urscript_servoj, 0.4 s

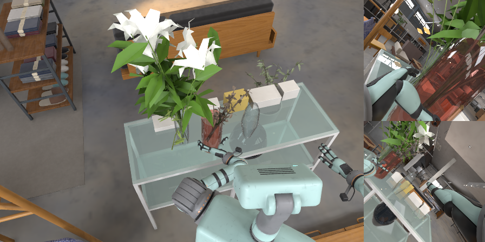R joints 73 81 -78 122 -139 13 -139, 490 -142 1007, 30 36 -88, 57 67 47, 25, tips 47 87 62, 23 121 82, 4 128 86. L joints 18 19 -28 92 61 136 -53, 465 363 885, 79 62 -1, 62 -79 0, 81, tips 15 31 88, 18 -109 90, 3 -110 91. Torso joints 256. Camera -234 37 2037, 50 36 -79, 51 -86 -6
servoj([1.2700, 1.4167, -1.3573, 2.1368, -2.4303, 0.2228, -2.4183]) # right
rq_move(177) # right
set_thumb([0.047, 0.087, 0.062]) # right
set_index([0.023, 0.121, 0.082]) # right
set_middle([0.004, 0.128, 0.086]) # right
servoj([0.3098, 0.3392, -0.4878, 1.5977, 1.0563, 2.3820, -0.9329]) # left
rq_move(0) # left
set_thumb([0.015, 0.031, 0.088]) # left
set_index([0.018, -0.109, 0.090]) # left
set_middle([0.003, -0.110, 0.091]) # left
set_torso([0.256])

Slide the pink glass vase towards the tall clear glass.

servoj([1.2730, 1.4179, -1.3585, 2.1374, -2.4282, 0.2227, -2.4188]) # right
rq_move(176) # right
servoj([0.1836, 0.2192, -0.5008, 1.7153, 0.8470, 2.4120, -1.0181]) # left
rq_move(1) # left
set_thumb([0.013, 0.031, 0.089]) # left
set_middle([0.004, -0.109, 0.092]) # left
